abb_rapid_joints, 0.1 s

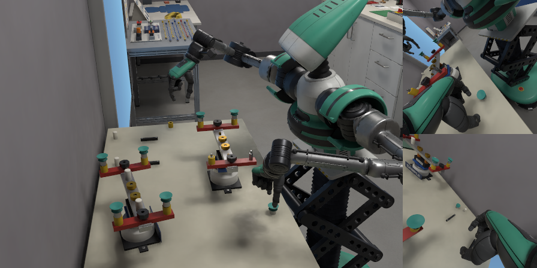R joints 107 72 -69 120 82 -83 39, 486 -236 226, 1 0 -100, 98 17 1, 25, tips 15 19 124, 15 75 125, 6 43 74, -10 40 66, -21 39 60. L joints 78 93 -65 123 128 -79 -72, 343 272 87, 0 0 -100, 16 99 0, 29, tips 15 -16 124, 15 -77 125, 7 -43 74, -10 -40 66, -21 -39 59. Torso joints 198. Base. Camera 788 1196 786, -23 -87 -44, -96 27 -3
T_ROB_R: MoveAbsJ [107.3,71.6,-68.9,120.1,82.4,-83.4,38.8], vmax, fine, tool0;
T_ROB_R: g_MoveTo 24.6;
T_ROB_R: Set_thumb [15.3,19.3,124.3];
T_ROB_R: Set_index [15.2,74.7,125.0];
T_ROB_R: Set_middle [5.8,43.2,73.7];
T_ROB_R: Set_ring [-10.1,40.2,66.2];
T_ROB_R: Set_little [-21.2,38.9,59.9];
T_ROB_L: MoveAbsJ [78.5,92.9,-65.0,123.1,127.7,-79.1,-71.6], vmax, fine, tool0;
T_ROB_L: g_MoveTo 29.1;
T_ROB_L: Set_thumb [15.4,-16.3,124.1];
T_ROB_L: Set_index [15.1,-77.4,125.3];
T_ROB_L: Set_middle [6.6,-43.4,74.4];
T_ROB_L: Set_ring [-10.0,-39.8,65.9];
T_ROB_L: Set_little [-21.1,-39.3,59.2];
Set_torso [198.1];
Set_base [0.0,0.0,0.0];

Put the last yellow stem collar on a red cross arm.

T_ROB_R: MoveAbsJ [104.7,79.1,-67.6,117.7,84.9,-80.4,29.3], vmax, fine, tool0;
T_ROB_R: g_MoveTo 24.7;
T_ROB_R: Set_thumb [15.6,19.6,124.3];
T_ROB_R: Set_index [15.1,74.4,125.0];
T_ROB_R: Set_middle [5.7,43.3,74.0];
T_ROB_R: Set_ring [-10.2,40.3,65.5];
T_ROB_R: Set_little [-21.0,38.6,59.8];
T_ROB_L: MoveAbsJ [78.5,92.9,-65.0,123.0,127.7,-79.2,-71.6], vmax, fine, tool0;
T_ROB_L: Set_thumb [15.7,-15.7,123.9];
T_ROB_L: Set_index [14.7,-76.9,125.2];
T_ROB_L: Set_middle [6.6,-43.4,73.7];
T_ROB_L: Set_little [-20.9,-39.6,58.7];
Set_base [0.2,0.1,0.0];
